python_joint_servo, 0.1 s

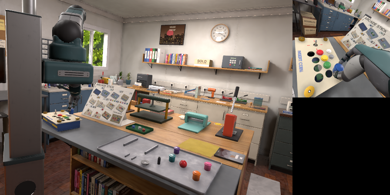R joints -70 59 127 -46 24, 186 421 133, -20 16 -97, 63 78 0, 16, tips 15 26 124, 15 68 125, 7 45 62. Torso joints 860. Base. Camera -138 -836 452, 58 80 -16, 82 -57 9
arm.servo_j([-1.216, 1.029, 2.219, -0.796, 0.416])
arm.gripper.move(0.016)
arm.move_thumb(0.015, 0.026, 0.124)
arm.move_index(0.015, 0.068, 0.125)
arm.move_middle(0.007, 0.045, 0.062)
torso.move(0.860)
base.move(0.000, 0.000, 0.000)

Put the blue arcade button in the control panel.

arm.servo_j([-1.244, 1.089, 2.171, -0.809, 0.421])
arm.gripper.move(0.000)
arm.move_thumb(0.016, 0.034, 0.122)
arm.move_index(0.017, 0.059, 0.123)
